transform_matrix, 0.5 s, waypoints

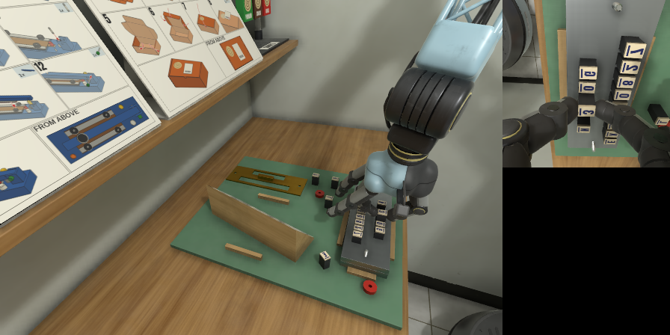R 635 96 85, 4 -23 -97, 100 1 4, 13, tips 0 -19 176, 30 102 174, 0 17 178, -30 95 176. Camera 696 589 511, 37 -74 -56, -91 -40 -8
matrix: 0.002 0.999 0.036 0.635 0.972 0.007 -0.235 0.096 -0.235 0.036 -0.971 0.085; gripper: 0.013; thumb: 0.000 -0.019 0.176; index: 0.030 0.102 0.174; middle: 0.000 0.017 0.178; ring: -0.030 0.095 0.176

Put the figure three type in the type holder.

matrix: 0.002 0.999 0.037 0.635 0.972 0.006 -0.234 0.097 -0.234 0.036 -0.972 0.075; gripper: 0.000; thumb: 0.000 -0.012 0.173; index: 0.030 0.108 0.169; middle: 0.000 0.005 0.174
